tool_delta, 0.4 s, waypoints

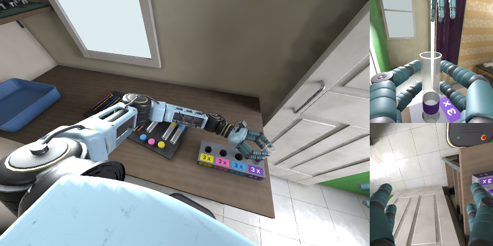R 466 314 4, 0 100 0, -90 0 44, 112, tips 19 -66 131, 19 66 131, -19 66 131, -19 -66 131. L 290 425 185, 79 -1 -61, -61 1 -79, 23, tips 19 18 130, 19 -21 131, -19 -20 131, -19 19 131. Base. Head 26 53. Camera 564, 0 80 59, 100 0 0

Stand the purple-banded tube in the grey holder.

R500500500500500500500 L497500500500500500485t500488496i500522491m500521491r500480492 B500500500
